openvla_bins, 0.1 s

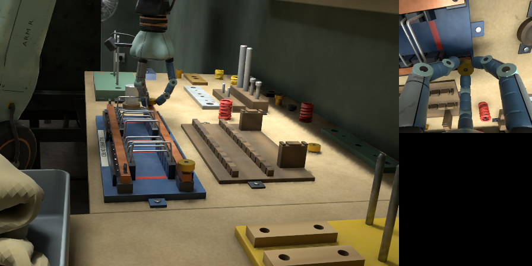R -110 -78 1063, -7 95 30, 41 -24 88, 22, tips 0 -19 148, 16 9 147, -17 10 147. Base. Camera 304, 7 -95 -30

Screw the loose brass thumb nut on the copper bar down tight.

128 128 128 128 128 128 8 128 139 122 115 121 119 141 121 119 128 128 128
